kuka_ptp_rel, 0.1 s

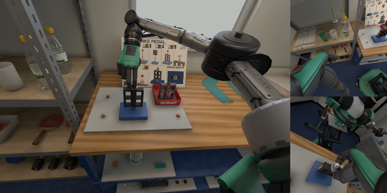R joints 111 34 -99 59 133 -112 -115, 519 -207 1029, 0 1 -100, -83 55 1, 31, tips 15 24 125, 24 70 126, 6 70 126, -10 40 66, -21 39 59. L joints 92 71 -34 96 103 -115 32, 401 346 1208, -31 -29 -91, -95 13 29, 96, tips 15 12 123, 21 -106 124, 4 -106 125, -13 -107 122, -28 -104 102. Torso joints 228. Base. Head -28 32. Camera 143 -42 1290, 67 -40 -63, -47 -88 7

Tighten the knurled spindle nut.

R: GRIP(31.7)
